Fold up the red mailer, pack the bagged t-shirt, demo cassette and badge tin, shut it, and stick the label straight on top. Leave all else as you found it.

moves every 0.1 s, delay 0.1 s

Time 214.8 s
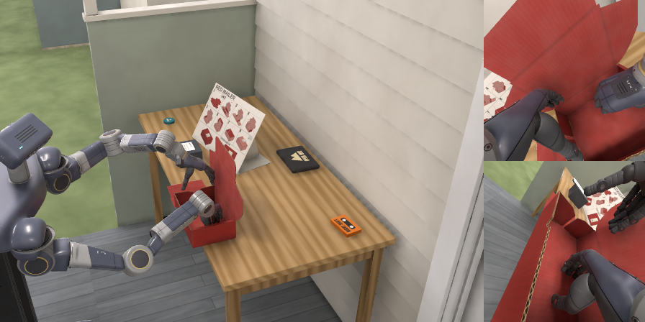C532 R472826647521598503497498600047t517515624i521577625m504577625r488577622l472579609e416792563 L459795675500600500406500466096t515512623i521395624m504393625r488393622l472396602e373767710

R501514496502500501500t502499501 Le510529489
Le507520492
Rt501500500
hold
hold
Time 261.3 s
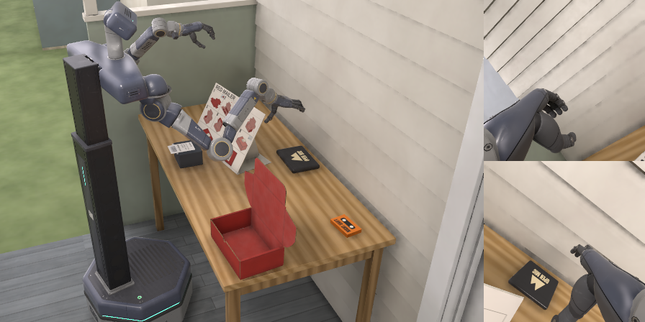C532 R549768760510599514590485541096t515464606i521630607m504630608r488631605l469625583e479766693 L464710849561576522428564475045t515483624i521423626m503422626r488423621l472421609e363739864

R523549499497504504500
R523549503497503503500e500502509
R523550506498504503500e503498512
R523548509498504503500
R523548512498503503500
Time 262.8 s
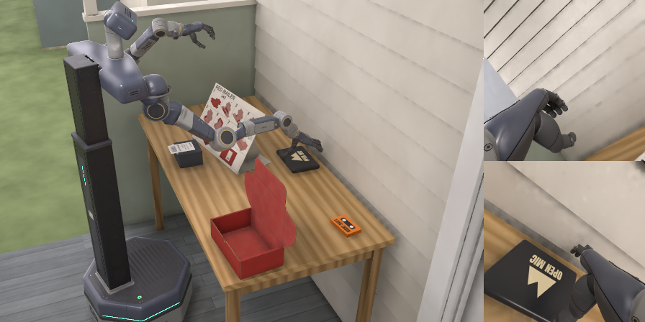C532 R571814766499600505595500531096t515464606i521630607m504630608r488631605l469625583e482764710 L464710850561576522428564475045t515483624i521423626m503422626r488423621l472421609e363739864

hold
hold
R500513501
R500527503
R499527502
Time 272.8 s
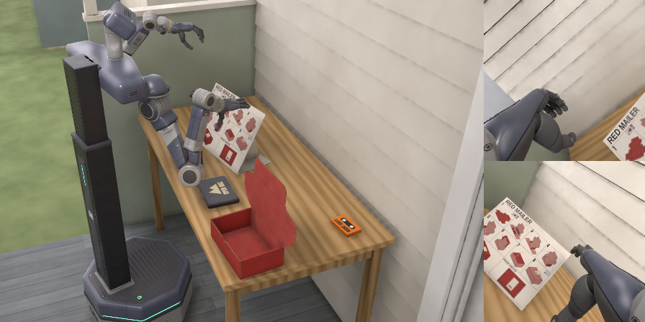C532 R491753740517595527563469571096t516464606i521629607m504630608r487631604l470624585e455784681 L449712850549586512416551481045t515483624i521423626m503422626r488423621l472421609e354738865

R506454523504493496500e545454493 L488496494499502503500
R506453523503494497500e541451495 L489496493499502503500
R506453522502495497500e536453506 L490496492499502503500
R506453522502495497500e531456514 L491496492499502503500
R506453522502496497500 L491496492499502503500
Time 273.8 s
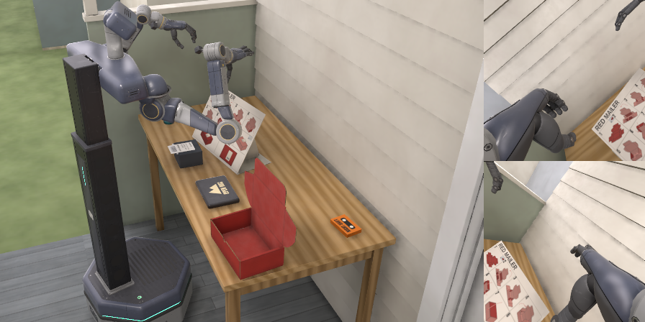C532 R498710762521591537546458578096t516464606i521629607m504630608r487631604l470624585e489742686 L441710844542590508411543485045t515483624i521423626m503422626r488423621l472421609e351731865

hold
hold
hold
L499500500
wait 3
B496495494
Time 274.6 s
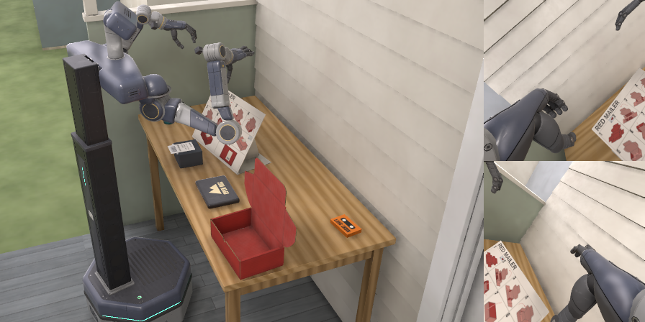C532 R498710762521590537546457578096t516464606i521629607m504630608r487631604l470624585e489742686 L441710844542591508411543485045t515483624i521423626m503422626r488423621l472421609e351731865

B490488483
L499498495500500500500 B483479471
B476471460
B470464450
L499498495 B465459442
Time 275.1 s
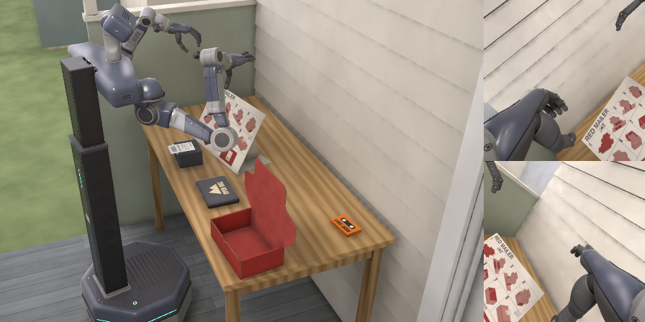C532 R498710741524591535552458574096t516464606i521629607m504630608r487631604l470624585e483743666 L448710828542591503410542492045t515483624i521423626m503422626r488423621l472421609e360731856

B461456437
B458453433
B457452431
B458453431
B459454433
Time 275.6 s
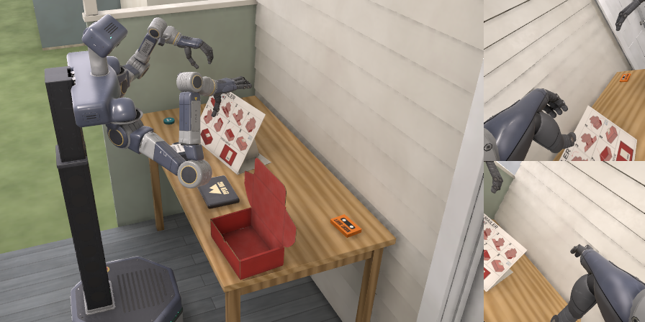C532 R490710677532590528569457559096t516464606i521629607m504630608r487631604l470624585e457742608 L462710773542591493411542515045t515483624i521423626m503422626r488423621l472421609e384731823

B462457438
B467462445
B472467453
B478474463
B485482475
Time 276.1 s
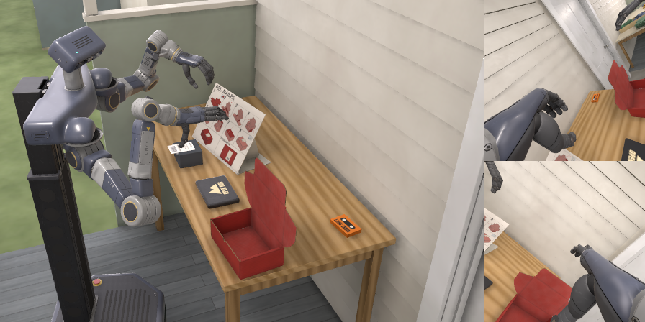C532 R468710621538590520580457542096t516464606i521629607m504630608r487631604l470624585e421742563 L463709722539591485416542535045t515483624i521423626m503422626r488423621l472421609e398732788

B493491487
hold
hold
hold
hold
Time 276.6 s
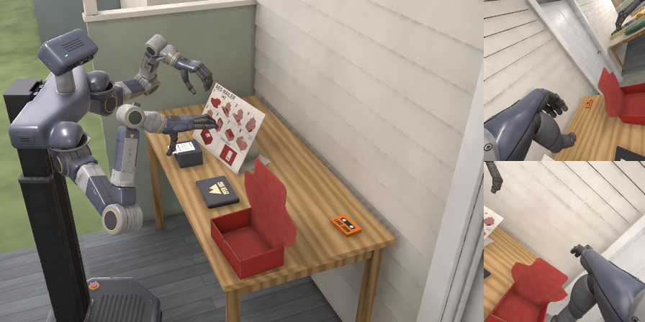C532 R462710611539590518582457538096t516464606i521629607m504630608r487631604l470624585e412742555 L462710712539591483418542539045t515483624i521423626m503422626r488423621l472421609e400732781

hold
hold
hold
hold
hold
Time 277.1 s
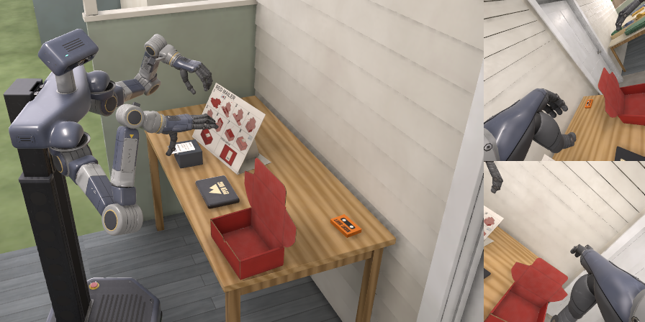C532 R462710611539590518582457538096t516464606i521629607m504630608r487631604l470624585e412742555 L462710712539591482418542539045t515483624i521423626m503422626r488423621l472421609e400731781

hold
Lt505498501i500496500
Lt528485499i501478498m500489502r500495501l500499500
Lt549463486i503459490m500467501r499480501l498492498
Lt547443469i505447478m501444491r497457494l493479493
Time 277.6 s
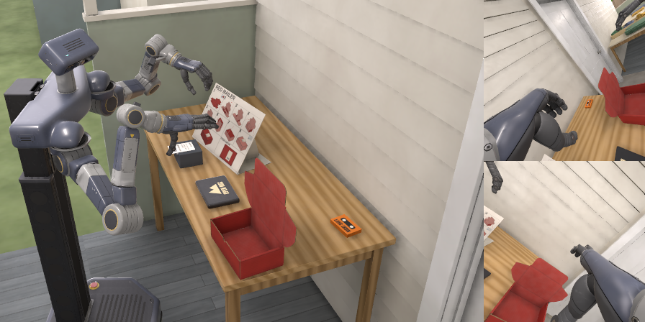C532 R462710612539590518582457538096t516464606i521629607m504630608r487631604l470624585e412742555 L462710712539591482418542538047t524480625i521416626m503420626r488422622l472420609e400731781

Lt520435456i504460478m501446482r496445480l490467484
Lt492446461m501465481r496457477l491469481
Lt484469478i501492492m500485488l495480484
Lt489489493i501494494m500490490r499491491l498490490
Lt494497500m500493493
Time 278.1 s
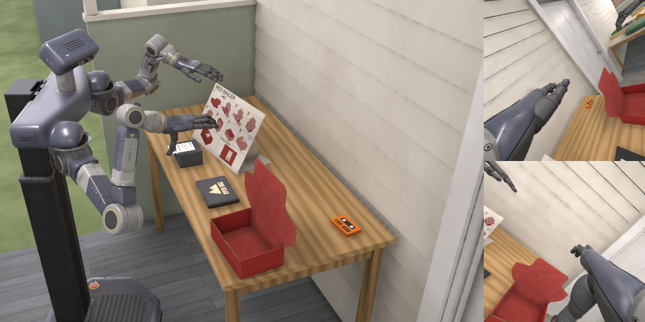C532 R462710612539590518582457538096t516464606i521629607m504630608r487631604l470624585e412742555 L462710712539591482418542538027t562399575i526361601m504354609r483359601l461382590e400731781

Rt504503502i500501499
Rt531522510i501505497m500504500r500501500
Rt558555506i503509494m500512500r499503500l498501499
Rt561586487i505511492m500516498r497509496l494501498
Rt529601465i504507495m500518493r496509496l492501498
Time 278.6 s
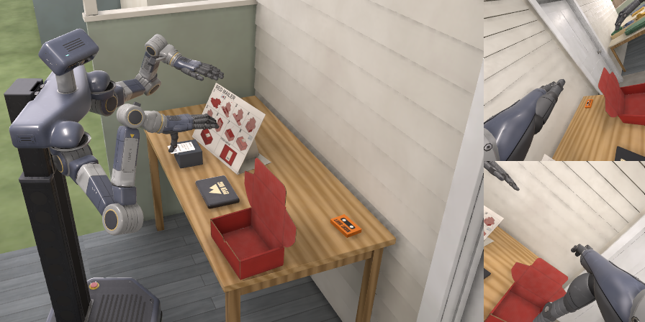C532 R462710612539590518582457538096t548485616i522635604m504636608r487633604l469624585e412742555 L462710712539591482418542538030t556396574i527356597m504347602r482355597l460378585e400731781

Rt489587460i502504497m500510495r496509494l493498501
Rt473553475i501502498l496498501
Rt476525489r499502498l498499501
Rl498502497
R500507508502503503500t493503500 L500507501497495502500
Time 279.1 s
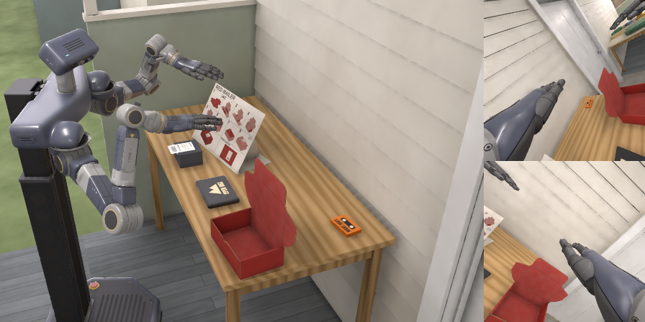C532 R462710612539590518582457538034t565599575i526643598m504653602r482645597l462620589e412742555 L462710712539591482418542538030t556396574i527356597m504347602r482355597l460378585e400731781

R504521522506509508500t496501502 L501522503491487506500
R507532532509513512500 L503532506486481509500
R507534535510514513500 L503535507485479510500
R507534535510514513500t498501500 L503535506485480510500
R506534534509514513500t496501500 L502534505485480510500e493519498
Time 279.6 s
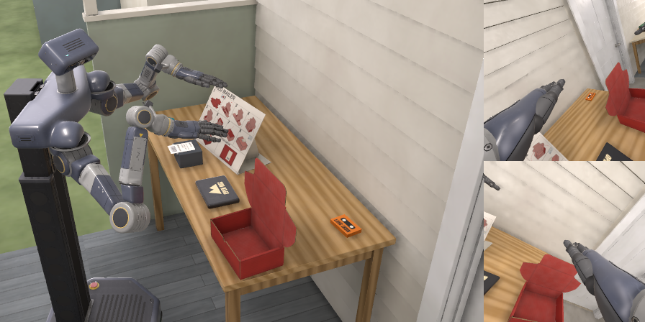C532 R465723624527593524593468518029t556604574i527643597m504653602r482645597l460621588e417746561 L463722714533591475407536509030t556396574i527356597m504347602r482355597l460378585e397739780

R506533533509514513500 L502534505486479510500
R506534533510514513500t501500500 L502534505486479510500
R507534534510514513500t503499500e509513525 L502534504486480510500
R507534533510514513500e507513525 L502534505486480510500
R507534533510514513500e506515526 L502534505485480510500
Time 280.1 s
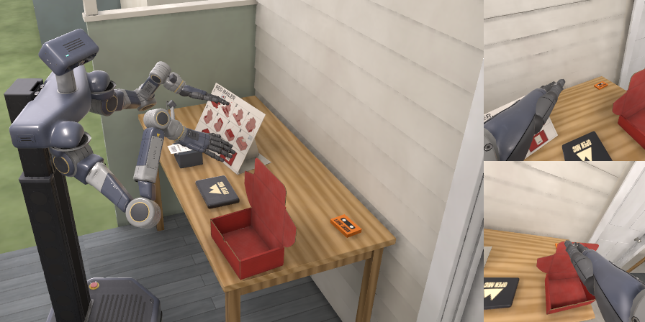C532 R469742643511593536599493488029t555604574i527643597m504653602r482645597l460621588e424752574 L465742716528588461408513464030t556396574i527356597m504347602r482355597l460378585e394751778

R506535533509514513500 L502534504485480510500
R506534533509514512500 L502535505486480510500
R506534533510514512500 L502535505486479510500e494521488
R506535533510514513500 L502534504486479510500e494520488
R506535532510514513500 L502534504486480510500e494521486
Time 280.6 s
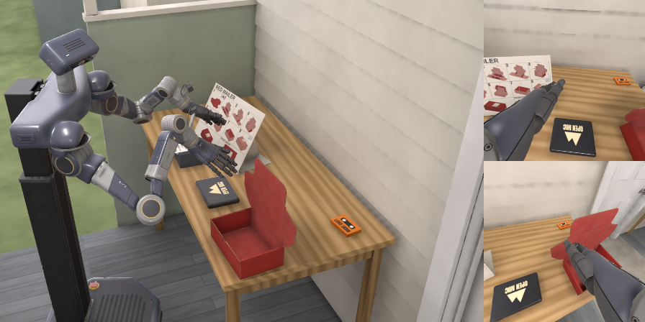C532 R472761663500586551590522463029t555604574i527643597m504653602r482645597l460621588e426761590 L467761719529580448429481432030t556396574i527356597m504347602r482355597l460378585e391765772

R506534532510514513500 L502535504486480510500e493522484
R506534532510514513500 L501535504486480510500e492521484
R506535533509514512500 L501534504486480510500e492520483
R506535533509514512500 L502534505486479510500e492519483
R506534532510514513500 L502534504486479510500e492517483
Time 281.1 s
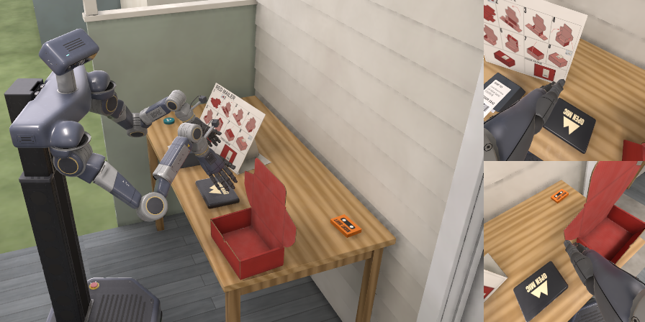C532 R476779680495575565571548449029t555604574i527643597m504653602r482645597l460621588e424768604 L468779721536571440462452421030t556396574i527356597m504347602r482355597l460378585e386777763

R505534532510514513500 L501534503486480510500e493516483
R504526524508511509500 L500526502489485507500e495512487
R501512510504506504500 L500512501495493503500e498505495
R499501501
hold
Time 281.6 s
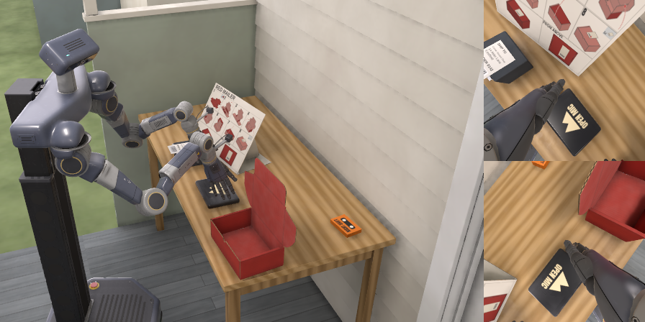C532 R479796697497563577546570445029t555604574i527643597m504653602r482645597l460621588e422771614 L470795723546563437498430428030t556396574i527356597m504347602r482355597l460378585e382784755

hold
hold
R500499499
R500498499 L499499498
R500498499
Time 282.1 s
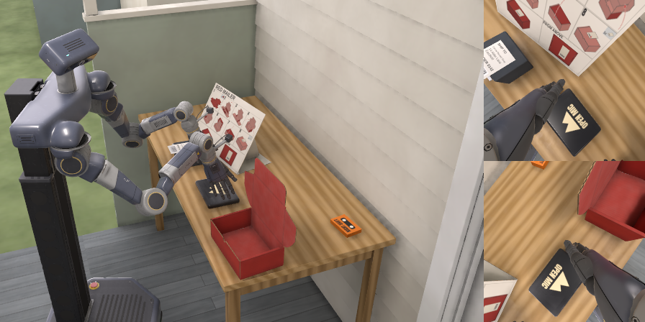C532 R479796697498563578546570445029t555604574i527643597m504653602r482645597l460621588e422771614 L470795723546563437498430428030t556396574i527356597m504347602r482355597l460378585e382784756

hold
hold
R498521502 L502522493
R497542506 L504542488
R496540506 L503538489e489511485
R497525505 L502525492e494505492
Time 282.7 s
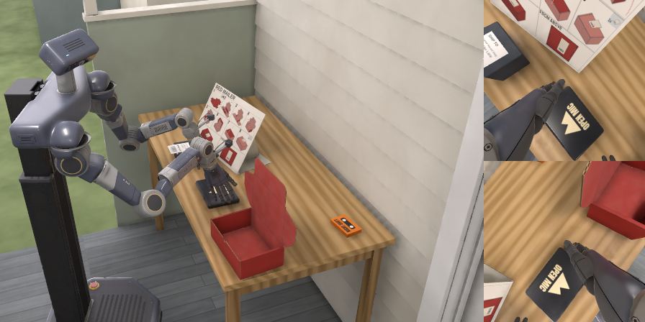C532 R479805698498563578546570445029t555604574i527643597m504653602r482645597l460621588e420774615 L471805720545563437498430428030t556396574i527356597m504347602r482355597l460378585e379787751

R496512506 L501512493
R496503507 L501503491
R496499507 L502499491
R496499507l500502497 L502499492
R496499508l500502497 L502499491
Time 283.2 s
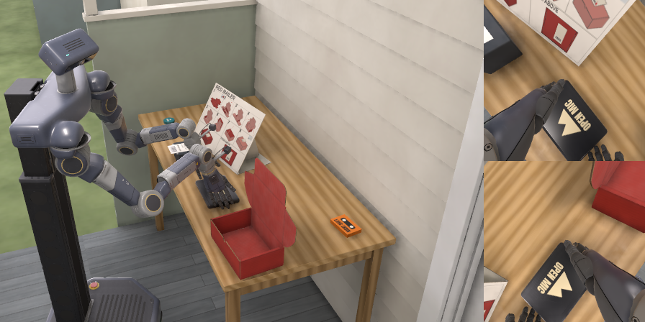C532 R478812702498563577546569445029t555604574i527643597m504653602r482645597l460622587e418775617 L473812716546563437498430428030t556396574i527356597m504347602r482355597l460377584e379789749

R496499509 L502499489l500501502
R495499510 L502499488i500503503r500501501l499501502
R495499510l500497503 L502500487r500501502l499503504
R495499509 L502500488i500503502r500502503l499504505
Ri500498502l499496504 Li499500500r500506508l500504505
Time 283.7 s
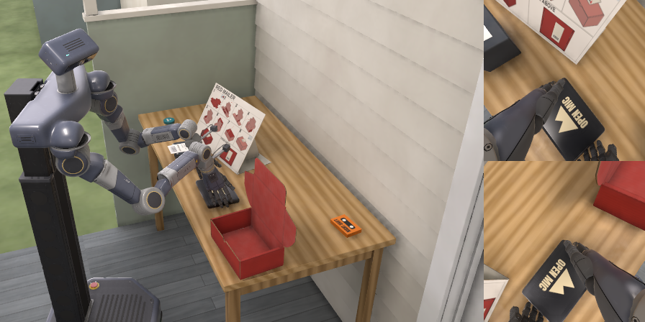C532 R477812705498565576546568443030t555604574i527645595m504653602r482646596l460626581e419774619 L474811713545565439498432427031t556396574i528356597m504343598r482351591l460374581e382788749

Rr501499502l499495504 Li499500500r500505506l500505506
Ri500497503 Li499501501m501504506r500505507
R496497507r501498503l499495504 L500498492i499500500m501505506r500506508l500506507
R496490507m501499501r501496504l499496503e503496500 L500491492m501506507r501509511l500507508
R495481506r501496505l499496504 L500482492i498500500r501508510l500507508
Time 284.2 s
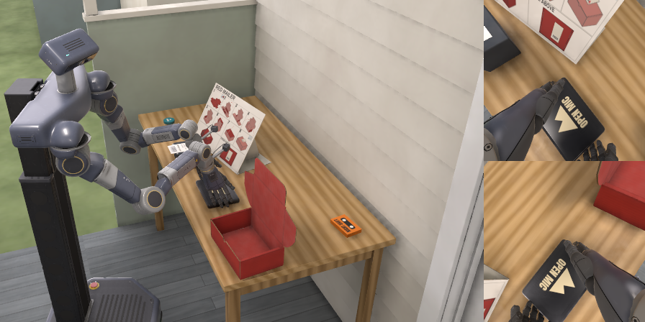C532 R477812705498565576546568443031t555604574i527645595m504654600r482648594l460626580e419774620 L474811713545565439499433426031t556396574i527357597m504343598r482350591l460375582e382788749

R495472505i499497504m501497504r501494507l499496504 L500473492m501507508r501508509l500507508e512492508
R495466506l499496505 L500467492r501508509e516489510
R495463506m501496505l500495506 L500464492r502509510e519488509
R495462507m501495506r501493508 L500463491r502510510l501505505e520487507
R496462507r501492509l500495506 L500462491i500499499m501506506r502510510e520486506
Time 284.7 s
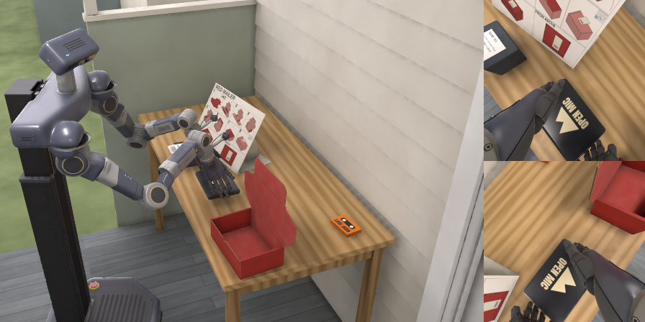C532 R477798705499565576546567443030t555604574i527643598m504656599r482649593l460625581e423769620 L474797713545566439499433426029t556396574i526358598m504346601r482353595l460377585e389782754

R495464507m501494507l500495507 L501465491r502510510e519486505
R494477507i499499501r500492509 L501478491m501506506l501506505
R494490507m501494507r500492509 Li500499499r501510510
Rm502493507r500492510l500495506 L500498491
Ri499500501m502493508r501491510l500494507 Li501499499r501510510l501507507
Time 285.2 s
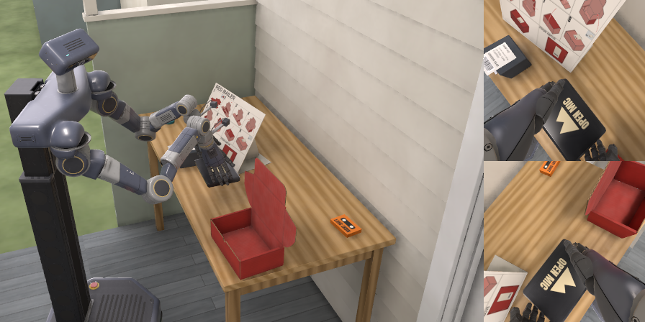C532 R477784705499566575546567442030t555604574i527642598m504655600r482648594l460624583e427764621 L474784713545566440499433426029t556396574i526357597m505347602r482354596l460378585e397776757

R495498505i499500500r501490512 L501499488r501510511l500506506
R497498490504499501500r501489512l500493508 L503499472m500505506
R499498473m501493508 L505500455496499498500i500501501l500506507
R500499464504498501500i499502497r500491510 L507500447e523498481
R501499464i499503496r500491510 L508499446496499499500r501510511e525495480
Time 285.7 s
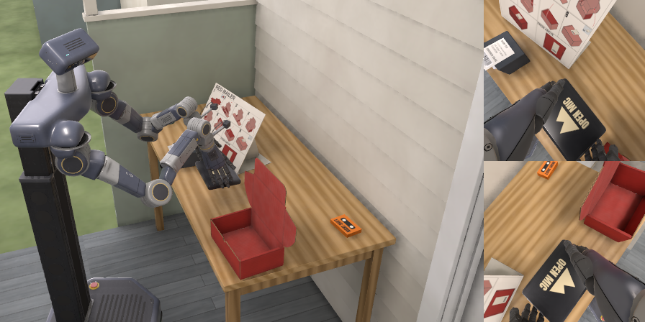C532 R478784697498566575547567442028t555604574i527640601m504654602r482646596l460623585e426766616 L475784706545566440499433426030t556396574i527356596m505346602r482354596l460377585e401776754

R502499466504498502500i499503495m502494506r501490510l500495505 L508499447l500505506e525495477
R503499467i499503495m502495505r501491510 L508499448496498498500r501510510e523495475
R503499467504498501500i499503494m502494506l501495505 L509499448m500505505l500506506e523494473
R504499466r501490510 L510499448495499498500l500505505e522493472
R505500466505498501500i498502495 L511499448495499498500r501511511e521492471
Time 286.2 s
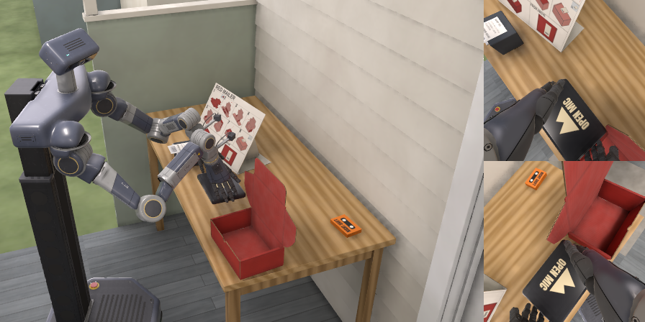C532 R483784673496566575548567443029t555604574i527642599m504654601r482647595l460623585e423770602 L479784682546567442502434425029t556396574i527357597m505347602r482354596l460378586e415771742

R506499466i498500498 L511498448495498498500r501512511l500506506e519491469
R507499467504498501500i500499502r500488512 L512498449r501512512l500506505e518490467
R507500468r500487512 L513498450496499497500r501512512e516489466
R508500469504498502500i501499503 L514498450496498497500m499505505r501512512l500505504e514488465
R509499469504498502500i501500501m501494507r500487512l500494506 L515498450e512486464
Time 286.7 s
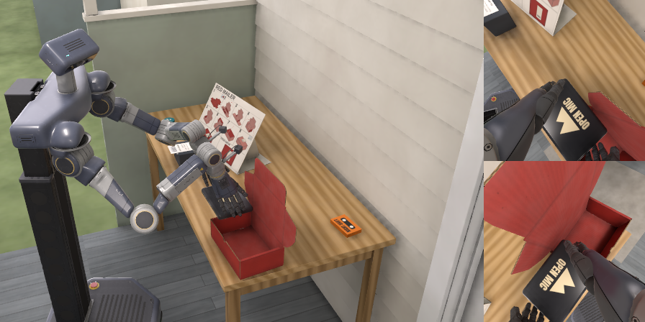C532 R489784650495566575550567445029t555604574i526643596m505653602r483646596l460623585e419771591 L485784658548567443503434425029t556396574i527357597m505347602r482354596l460378585e426765726

R510499469504498501500i501499502 L516498450495499498500r501513512l501506506e510485464
R510500469504498501500i502500501r500487513 L516497451495499498500e508484462
R511500469504498502500i502500500m500494506r500486513 L516497451495498497500e506483461
R512500470504498502500m500495505 L517497451i499500500m500505506r501513512e504480459
R513500471504498501500m500495505 L518496452495498497500r501513513
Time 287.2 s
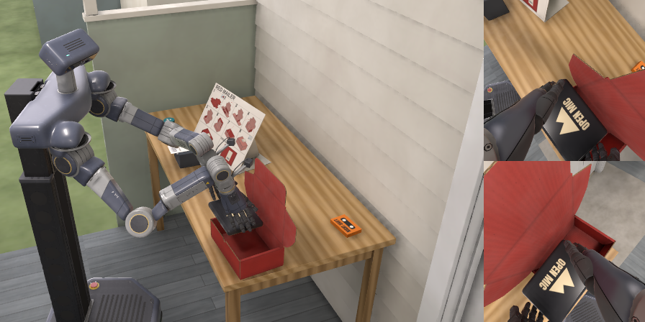C532 R496784629492566575551567446029t555604574i527643597m505653602r483645597l460622586e419767582 L492784638549567444505434425029t556396574i527357597m504347602r482355597l460378585e432755705

R512500474m500494506 L518495455m500504505
R506500489504499502500r500486513l501495505 L511496469
R499500504
Ri499500500m500494505l501496505 Lm500504504l501506507
Rr500486514 Lm500503503r501514513
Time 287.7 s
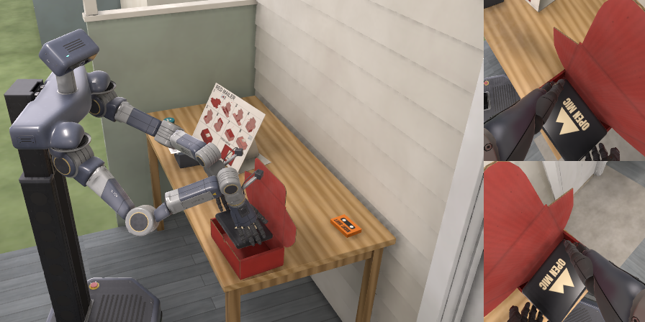C532 R503784612490566575552567447029t555604574i528643597m504653602r482645597l460622586e421762579 L500785621550567446507434425029t556396574i526357597m504347602r482355597l460378585e432746689

Rm500494506l501496504 Li501500500l501505506
Rm500495505l501496504 Lm500504504
Rm500496505 L501497491l501504505
R499504514m500495506r500486513 L505501495m500503504
R502510518i499500501 L508507499l501505505
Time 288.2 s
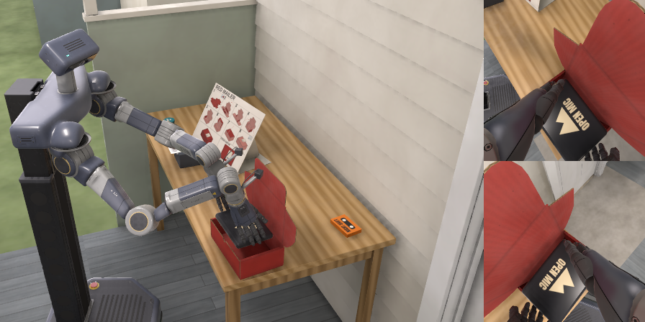C532 R503784612491566575552567447029t555604574i527644596m504653602r482646597l460622586e421762579 L500784621550567445507434425029t556396574i527357597m504347602r482355597l460377586e432746689

R501517517 L507514498l502508508
R498524513r500485514l501497503e497507504 L503520494m500505505l501504504
R495527511i499498502 L500522491m500505505r501514513l501505505
R494526510i499497503 L500522491
R495526511i499498502 L501522492m500503503r501514514l501504504
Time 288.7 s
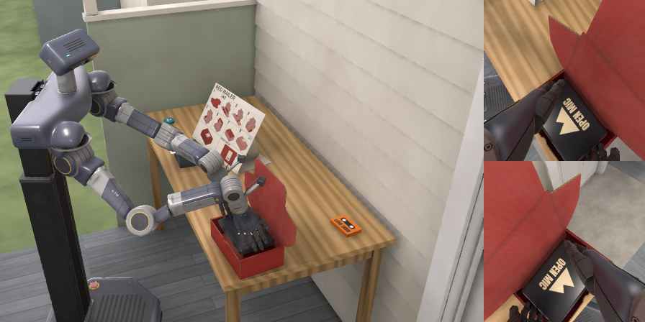C532 R506794614491566574552567447029t555604574i527643597m504653602r482646597l460622586e420764580 L502795623550567445507434425029t556396574i527357597m505347603r482355597l460378586e430750690

R495527512i500501498r500484514 L501522492
R495524512i500501498 L501519492m500503502
R495520511i500501498m501495506 L500516491r501514513l501504504
R495516511l501498503 L500512491
R494513510 L501507492m499502503
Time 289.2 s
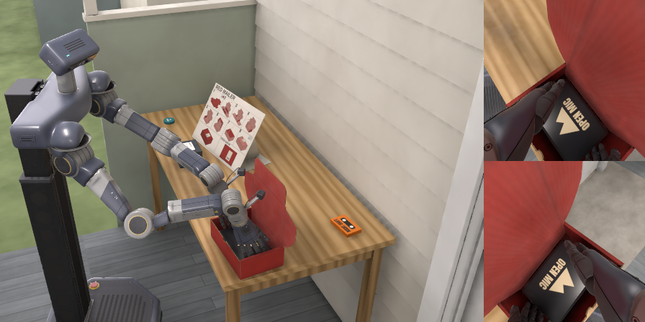C532 R506807614491566575553567447029t555604574i527643597m504653602r482645597l460622586e418768582 L502808623550567445507434425029t556396574i527357597m505347602r483355597l460378586e428755689

R494509509502499501500m501495505r500484515l501498502 L500503492497501498500m499502502r501515514
R495505507500498500500i500500501l501497503 L499501492499502499500m499502503l500503504
R496504505499497499500 L498500493500503500500m500503503
R496504504499497499500l501500500 L498500495501503500500m500502503l500502502
R496503502498498499500r500487511l500500499 L497500496501502500500l500500499
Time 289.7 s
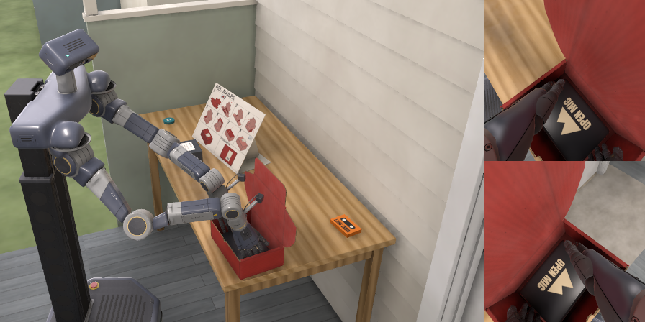C532 R505811614490568572555564446029t555604574i527644596m505652604r482643599l461620588e417770583 L501811623548569446506436423029t556396574i527357597m504347603r483355598l460379587e427754686

R497503501498498499500m500499501l500501499 L497501496501502500500r501512511l500499499
R497502502499498499500r501489509l500501498 L498500497500502500500m500499499l500500499
Rm500503497r502491508 Lm500498497r501511509l500499499
Rm500504496r502493507l499501498 Ll500499499
R498499504502500501500r502493506 Lr501509508l500499499
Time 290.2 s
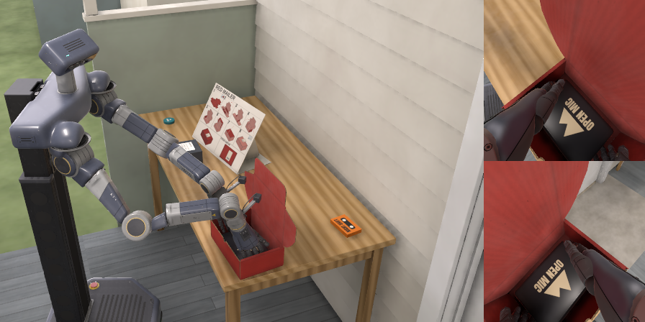C532 R505813613490573568559559445028t555604574i527643597m505650605r481639603l461620587e416771582 L500813622545573448504440420029t556396574i527357597m504348604r482359602l461380588e426753683

Rl499501500 Lr501508507l499499498
R497500504r502492507 Lm500499499r501507506l499498498
Rr502494505l500501500 L499497498r501507506l499498498
Rr502495505l500501499 L499492499r501506505
Rr502496504 L499487499m500498499r501505505
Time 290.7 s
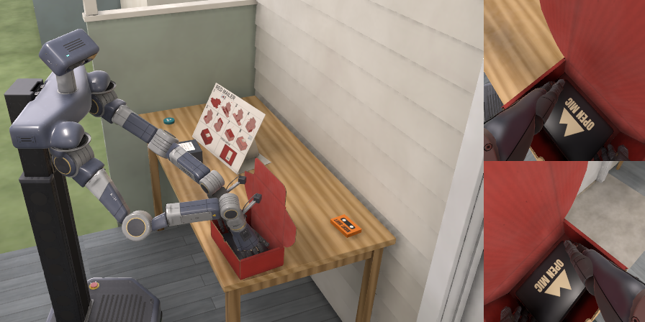C532 R505813613490572568558560445029t555604574i527643597m505653602r482640602l460622586e416771582 L500813622545573448504440420029t556396574i527357597m504348603r482359602l460377585e426753683

Rr501496504 L499484499m500499499r501504504
R498498504r501496504 L500483499r501503503
R498493503r501497503 L500483499r501503503e505491500
R497487503 L500483499r501502502
R497484503r501498502 L499483499r501502502
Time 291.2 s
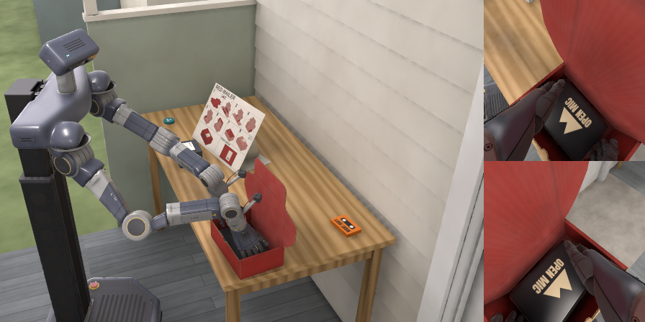C532 R505812613489572569558560445029t555604574i527643597m505653602r483641601l460623585e416770582 L500806622545572447504440420029t556396574i527357597m504347602r482358601l460377585e428751685

R498481503 L499482499r501502502
R498469503r501499501e507489495 L499475499r501502502
R498457504r501499501l500499501e510484493 L500468498r501502502
R497451504r501500500 L500465498r501502502
R497454504 L499466498l501501501
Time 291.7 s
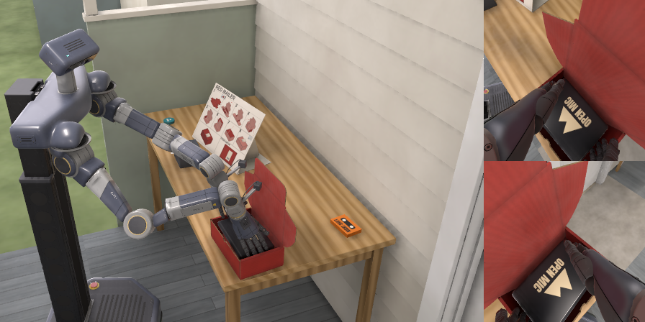C532 R505800613490572569558561446029t555604574i527643597m505653602r483643600l460623584e418766580 L501796621545572447504439421029t555396574i527357597m504347602r483356599l460377584e430747686

R498471504r501499501 L499478499
R498489503m500500499
hold
hold
R498498503m500500501
